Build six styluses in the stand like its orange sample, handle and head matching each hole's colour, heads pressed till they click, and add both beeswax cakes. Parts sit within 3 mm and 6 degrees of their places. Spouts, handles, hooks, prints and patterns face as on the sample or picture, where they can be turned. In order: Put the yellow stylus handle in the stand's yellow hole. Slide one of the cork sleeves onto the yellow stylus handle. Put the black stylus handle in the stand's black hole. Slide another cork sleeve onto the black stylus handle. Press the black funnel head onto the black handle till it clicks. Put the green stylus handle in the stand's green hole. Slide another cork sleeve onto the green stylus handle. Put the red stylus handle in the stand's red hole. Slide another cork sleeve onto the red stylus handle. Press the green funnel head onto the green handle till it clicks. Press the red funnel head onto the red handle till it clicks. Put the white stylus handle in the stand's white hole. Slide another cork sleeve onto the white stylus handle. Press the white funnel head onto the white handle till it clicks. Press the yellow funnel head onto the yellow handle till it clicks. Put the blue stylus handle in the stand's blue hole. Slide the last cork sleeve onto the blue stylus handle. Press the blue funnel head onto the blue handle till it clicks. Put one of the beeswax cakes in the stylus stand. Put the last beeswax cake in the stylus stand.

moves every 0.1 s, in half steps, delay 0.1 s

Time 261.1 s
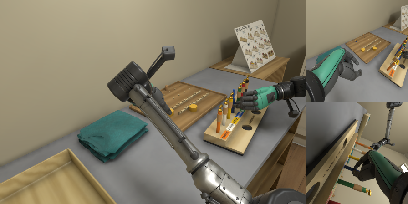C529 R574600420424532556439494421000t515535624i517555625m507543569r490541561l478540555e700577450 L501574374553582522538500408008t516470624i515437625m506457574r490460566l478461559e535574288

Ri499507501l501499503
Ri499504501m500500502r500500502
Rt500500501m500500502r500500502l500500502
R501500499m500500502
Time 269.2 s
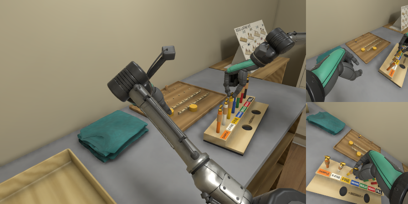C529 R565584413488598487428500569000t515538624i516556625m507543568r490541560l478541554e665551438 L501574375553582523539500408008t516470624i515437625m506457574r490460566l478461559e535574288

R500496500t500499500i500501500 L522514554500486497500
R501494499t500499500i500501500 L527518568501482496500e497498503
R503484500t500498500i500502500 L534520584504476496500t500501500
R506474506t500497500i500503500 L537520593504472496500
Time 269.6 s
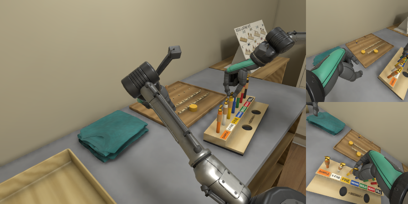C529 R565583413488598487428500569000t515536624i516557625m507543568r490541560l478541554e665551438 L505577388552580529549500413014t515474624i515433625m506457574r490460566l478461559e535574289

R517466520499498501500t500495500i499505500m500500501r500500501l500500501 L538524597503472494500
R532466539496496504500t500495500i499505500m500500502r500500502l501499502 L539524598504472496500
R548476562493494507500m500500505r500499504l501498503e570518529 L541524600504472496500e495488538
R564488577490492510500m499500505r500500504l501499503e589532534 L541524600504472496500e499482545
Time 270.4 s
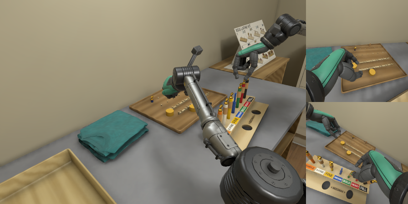C529 R584576437481595476422500563008t515531624i515564625m506543573r490540565l479539559e693562447 L521588431540575553580500440014t515474624i515433625m506457574r490460566l478461559e535569309

R568494585491492508500 L534520587506474497500e517480572
R566496586490490507500 L530520574506478497500
R565494585489490508500 L522514554504484499500
R566496586489492508500 L514512534503490500500
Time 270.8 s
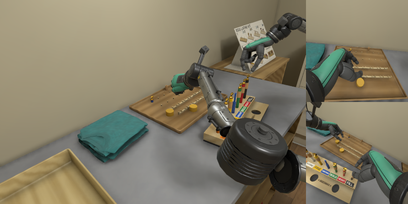C529 R596575452477592469419500558008t515530624i515564625m506544574r490540566l478539559e703568447 L528592447533572561588500453014t515474624i515433625m506457574r490460566l478461559e538566321

R568496585490492507500 L504504516
R568496585489490505500 L501500504500498500500
R565496585489490505500
R564496583490492507500e500502503
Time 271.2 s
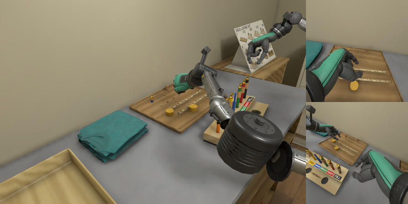C529 R613574473475587458414500552008t515530624i515564625m506544574r490540566l478539559e710575447 L529593452530572563590500457014t515474624i515433625m506457574r490460566l478461559e539566326

R558496575490492507500e493496504
R551496562491494506500
R535500544494496503500
R522500529497496500500
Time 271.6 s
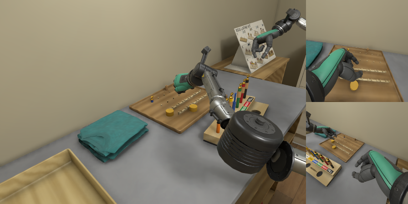C529 R624573487473583451412500547008t515530624i515564625m506544574r490540566l478539559e709574447 L529594452530572563590500457014t515474624i515433625m506457574r490460566l478461559e539566326

R511500514
R503500503500500500500
hold
hold
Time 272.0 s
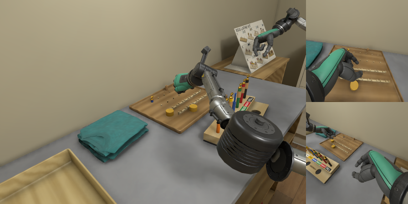C529 R627573491474582449411500546008t515530624i515564625m506544574r490540566l478539559e707574448 L529593452530572563590500457014t515474624i515433625m506457574r490460566l478461559e539566326

hold
B503501500
B509503500
B515506500
B520508500
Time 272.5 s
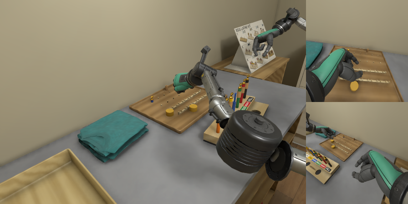C529 R625573491473582449411500546008t515530624i515564625m506544574r490540566l478539559e704574449 L527593453530572563590500457014t515474624i515433625m506457574r490460566l478461559e536566327

B525509500
R500498500 B529510499
B531511499
B532512499
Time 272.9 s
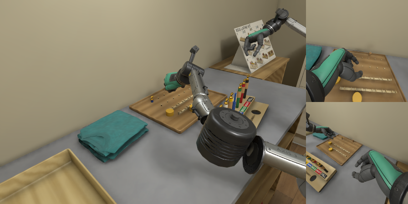C529 R614573497473582449411500546008t515530624i515564625m506544574r490540566l478539559e693574455 L517593459530572563590500457014t515474624i515433625m506457574r490460566l478461559e525566333

B531512500
B530511500
B527510500
B523508500
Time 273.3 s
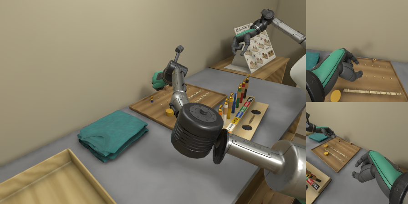C529 R601573504474582449411500546008t515530624i515564625m506544574r490540566l478539559e681574461 L504594465530572563590500457014t515474624i515433625m506457574r490460566l478461559e512566340

B518506500
B513504500
B507503499
hold
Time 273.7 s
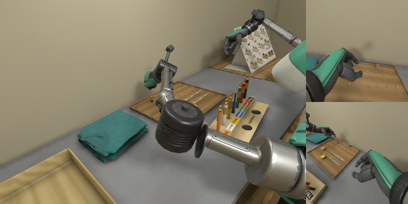C529 R595573507474582449411500546008t515530624i515564625m506544574r490540566l478539559e676574464 L497594469530572563590500457014t515474624i515433625m506457574r490460566l478461559e507566342

hold
hold
hold
hold
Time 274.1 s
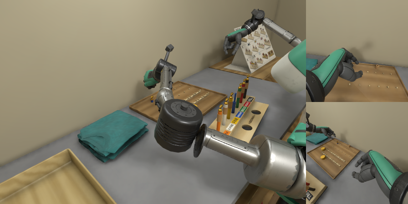C529 R595573507473582449411500546008t515530624i515564625m506544574r490540566l478539559e675574464 L497593469530572563590500457014t515474624i515433625m506457574r490460566l478461559e507566343

hold
hold
L501498501
L505500514500496500500
L514500531501492499500
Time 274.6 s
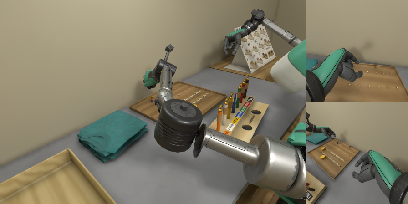C529 R595573507473582449411500546008t515530624i515564625m506544574r490540566l478539559e675574464 L497593469530572563590500457014t515474624i515433625m506457574r490460566l478461559e507566343

L523500553504484499500
L530498571504478499500
L536498588504474499500e557496593
L538498597506474500500e575496603
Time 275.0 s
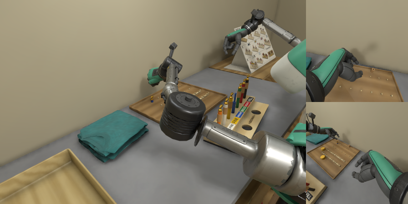C529 R595573507473582449411500546008t515530624i515564625m506544574r490540566l478539559e675574464 L502593483523570568595499468014t515474624i515433625m506457574r490460566l478461559e515565360

L537500590506474500500
L532502575506478500500
L519510546506484500500
L508518520
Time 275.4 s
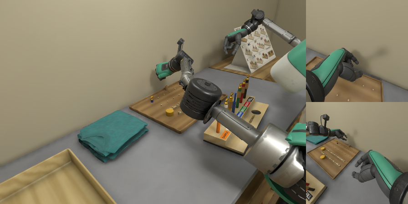C529 R595573508473582449411500546008t515530624i515564625m506544574r490540566l478539559e675574464 L508594499512568572599500483014t515474624i515433625m506457574r490460566l478461559e528567375

L500514506
hold
hold
hold
L499516499
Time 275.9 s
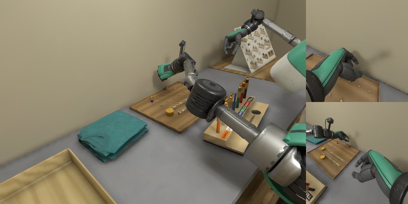C529 R595573507473582449411500546008t515530624i515564625m506544574r490540566l478539559e675574464 L509596502510567574599500487014t515474624i515433625m506457574r490460566l478461559e531569378

L499534499
L496552499
L497560500500498500500
L497554500e499518504
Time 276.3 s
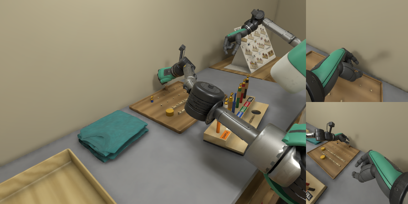C529 R595573507473582449411500546008t515530624i515564625m506544574r490540566l478539559e675574464 L509603502510567574599500487014t515474624i515433625m506457574r490460566l478461559e530572378

L500542500e501510501
L501528499
L501518499
L500510497
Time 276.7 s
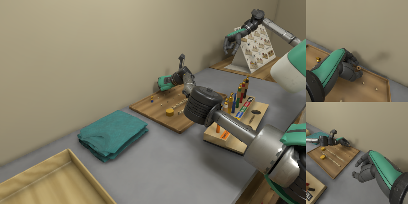C529 R595573508473582449411500546008t515530624i515564625m506544574r490540566l478539559e675574464 L508613502509567574599500488014t515474624i515433625m506457574r490460566l478461559e530575378

L500502500
hold
hold
L501496499t500497500i500502500
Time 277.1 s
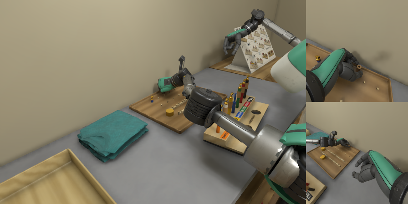C529 R595573507473582449411500546008t515530624i515564625m506544574r490540566l478539559e675574464 L508614502509567574599500488014t515474624i515433625m506457574r490460566l478461559e530576378

Lt500495500i500505500
L499496499
Lt500495500i500505500
Lt499496500i500505500
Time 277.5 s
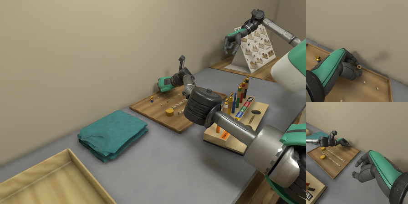C529 R595573507473582449411500546008t515530624i515564625m506544574r490540566l478539559e675574464 L508614502509567574599500488008t516470624i516437625m506457574r490460566l478461559e529576378

Lt499496500i500505500
Lt500498500i501506500
L500496500t501496498i501505498
L500486500500502500500t502490497i502509497m500500497r500499498l501500498
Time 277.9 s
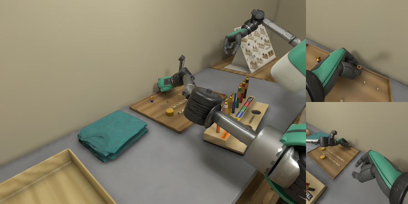C529 R595573507473582449411500546008t515530624i515564625m506544574r490540566l478539559e675574464 L508614502509567574599500488004t515468625i516441626m506457574r490460566l478461559e529576378

L503476497500504500500t502485495i502512495r500500497
L509470489500510500500m500500497l501500497
L513470479500516500500i502513496m500500497r500500497
L522474468500524500500i502513495m500500497r500500497l501500498
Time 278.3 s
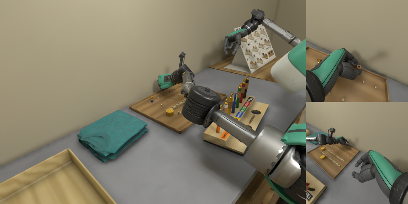C529 R595573508473582449411500546008t515530624i515564625m506544574r490540566l478539559e675574464 L510608500514567573598500481002t515466624i516442625m506456571r490460563l479461556e526573375

L529478458500530500500m500500497r500500497l501500498
L532482452500534500500e453478440
L533480454500536500500m500500497r500500497l500500498
L535482452500538500500
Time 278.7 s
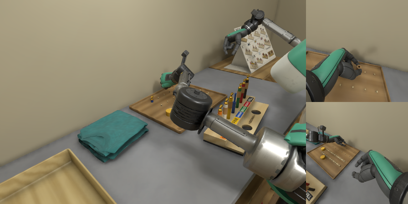C529 R595573507473582449411500546008t515530624i515564625m506544574r490540566l478539559e675574464 L517604490531567568591501458002t515466624i516442625m506456568r490460560l479461554e516568362

L535480452500538500500m500500497l500500498
L535480452500538500500
L535482452500538500500m500500497r500499499l500499499
L536482454499538499500
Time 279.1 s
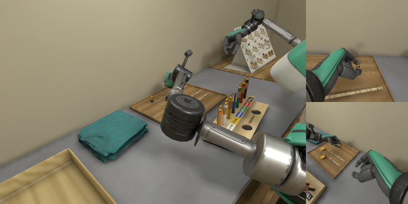C529 R595573507473582449411500546008t515530624i515564625m506544574r490540566l478539559e675574464 L525600480548567557576501435002t515466624i516442625m506456564r490460558l479461552e509569352

L536482454499538499500e482508464
L536482454500538500500m500499499r499499499l500499499
L536480454500538500500
L536482454500538500500
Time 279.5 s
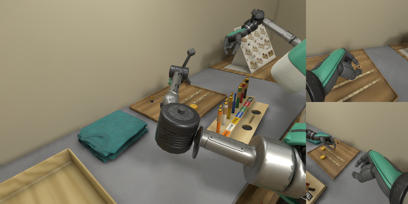C529 R595573507473582449411500546008t515530624i515564625m506544574r490540566l478539559e675574464 L534596469561567542556501417003t515466624i516442625m506455562r490459557l478459552e506572344

L535482455500538500500t502486496r500498499l500499499
L535482455500538500500
L537482455500538500500
L537482455499538499500
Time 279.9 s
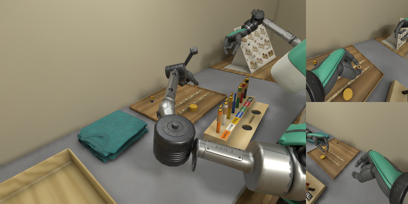C529 R595573507473582449411500546008t515530624i515564625m506544574r490540566l478539559e675574464 L542592459570567524531502405003t515466624i516442625m506455562r490457556l478458551e504577341

L537482455499536499500e497512497
L537480455500536500500e499506501
L537480455500538500500e501508507
L537480455500538500500e503508511
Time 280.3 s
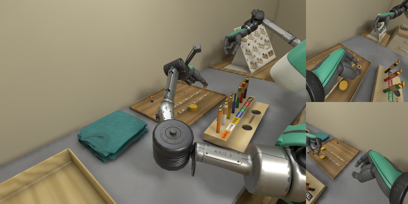C529 R595573508473582449411500546008t515530624i515564625m506544574r490540566l478539559e675574464 L550588449574567504504502400003t515466624i516442625m506455562r490457556l478458551e503580341

L537482455500538500500e503506511
L539484457499536499500
L537480458499536499500
L537480455500538500500
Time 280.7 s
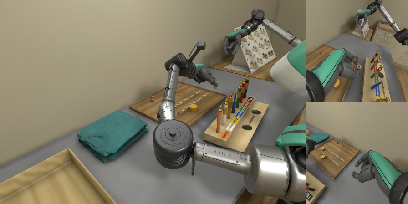C529 R595573508473582449411500546008t515530624i515564625m506544574r490540566l478539559e675575464 L557584440573567487481502402003t515466624i516442625m506455562r490457556l478458551e504581343

L539482454500538500500
L540482455500536500500
L539482457500534500500e508494520
L536484459500532500500e508492517
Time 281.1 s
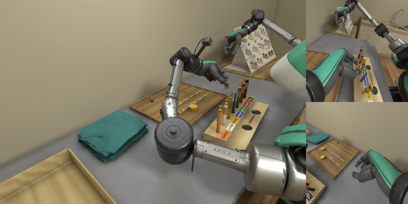C529 R595573507473582449411500546008t515530624i515564625m506544574r490540566l478539559e675574464 L565580429567567468455502411003t515466624i516442625m506455562r490457556l478458551e505582347

L532486464500528500500e507494516
L522500476499518499500
L511514489499510499500
L504512496t503486496
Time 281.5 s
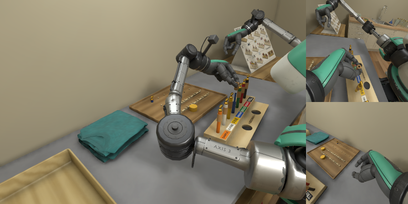C529 R595573508473582449411500546008t515530624i515564625m506544574r490540566l478539559e675575464 L571580422560567456440502420003t515466624i516442625m506455562r490457556l478458551e506581350

hold
hold
hold
hold
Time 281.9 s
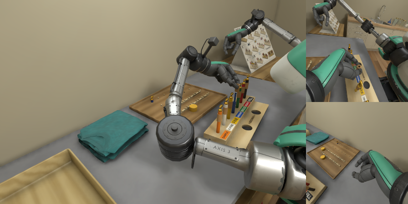C529 R595573507473582449411500546008t515530624i515564625m506544574r490540566l478539559e675574464 L571581422560567456439502421003t517466624i516442625m506455562r490457556l478458551e506582350

hold
L500502503
L499504504
L499508504
L500508503
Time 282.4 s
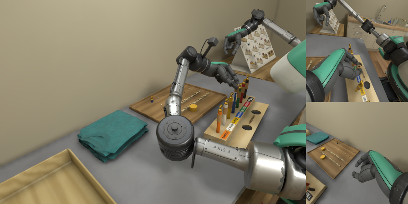C529 R595573507473582449411500546008t515530624i515564625m506544574r490540566l478539559e675574464 L571581423560567456439502421003t517466624i516442625m506455562r490457556l478458551e506582351

L500508500
L500508500
L500506500
L501504499
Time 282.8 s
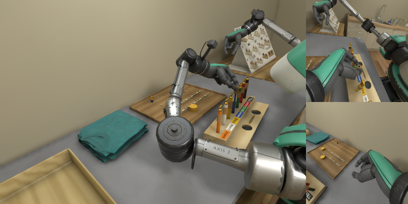C529 R595573507473582449411500546008t515530624i515564625m506544574r490540566l478539559e675574464 L571583423560567456439502421003t517466624i516442625m506455562r490457556l478458551e506583351

hold
L500502500
hold
hold
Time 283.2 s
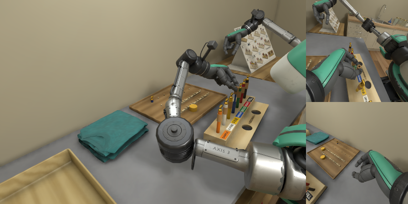C529 R595573507473582449411500546008t515530624i515564625m506544574r490540566l478539559e675574464 L571584423560567456439502421003t517466624i516442625m506455562r490457556l478458551e506583350

L501502499t501484494i502515494
L501504499501500501500t502476490i504523490m500500501
L500506500t501475490
L500508500501500501500i504524489
